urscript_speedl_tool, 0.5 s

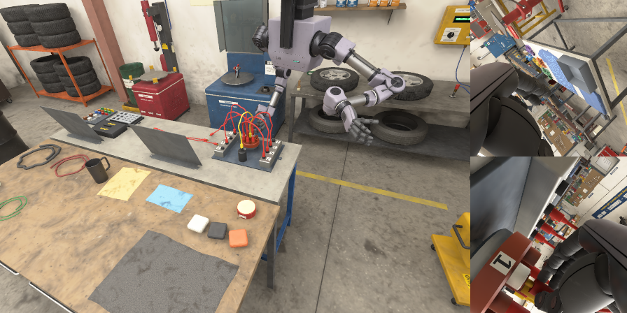R 59 900 1435, -71 10 -70, 70 6 -71, 9, tips 14 34 124, 22 59 125, 5 59 123, -12 44 56, -28 40 51. L 508 574 845, 85 18 -50, 53 -30 79, 96, tips 15 12 123, 26 -105 124, 5 -106 125, -16 -106 122, -40 -102 103. Base. Camera 1019, -5 61 79, 100 8 0

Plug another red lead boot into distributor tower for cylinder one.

speedl(in_tool([0.006, -0.001, 0.000, 0.00, 0.00, 0.00]), a=5) # right
rq_move(255) # right
set_thumb([0.000, 0.000, 0.000]) # right
set_index([0.000, 0.000, 0.000]) # right
set_middle([0.000, 0.000, 0.000]) # right
set_ring([0.000, 0.000, 0.000]) # right
set_little([0.000, 0.000, 0.000]) # right
speedl(in_tool([0.000, 0.000, 0.000, 0.00, 0.00, 0.00]), a=5) # left
rq_move(0) # left
set_thumb([0.000, 0.000, 0.000]) # left
set_index([0.000, 0.000, 0.000]) # left
set_middle([0.000, 0.000, 0.000]) # left
set_ring([0.000, 0.000, 0.000]) # left
set_little([0.000, 0.000, 0.000]) # left
set_base([0.000, 0.000, 0.000])
